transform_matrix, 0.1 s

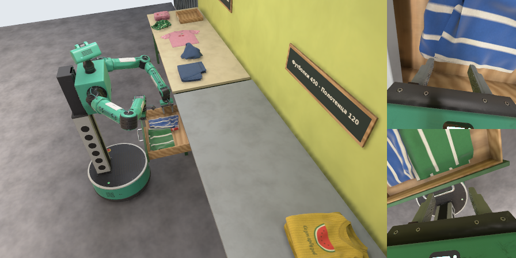R 358 -243 921, -1 0 -100, -17 -98 0, 66. L 565 29 766, 1 0 -100, -100 -1 -1, 67. Base. Camera 435 -1908 2297, 13 73 -68, 97 -23 -6
right matrix: 0.985 -0.173 -0.012 0.358 -0.173 -0.985 -0.001 -0.243 -0.012 0.003 -1.000 0.921; gripper: 0.066
left matrix: 0.008 -1.000 0.008 0.565 -1.000 -0.008 -0.003 0.029 0.003 -0.008 -1.000 0.766; gripper: 0.067
base: 0.000 0.000 0.000

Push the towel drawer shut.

right matrix: 0.985 -0.173 -0.012 0.359 -0.174 -0.985 -0.007 -0.273 -0.010 0.008 -1.000 0.923; gripper: 0.070
left matrix: 0.007 -1.000 0.005 0.562 -1.000 -0.007 -0.002 0.027 0.002 -0.005 -1.000 0.789; gripper: 0.064
